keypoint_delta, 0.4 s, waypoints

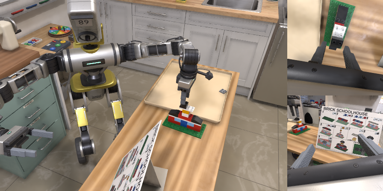R -330 606 519, 99 7 -10, -7 -33 -94, 110. L 189 658 829, 0 100 0, -44 0 -90, 44. Base. Camera 818, 0 61 79, 100 -1 0

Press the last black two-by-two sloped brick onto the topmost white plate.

R500499500500502501501501501 L510500550518500494482500506 B499500500
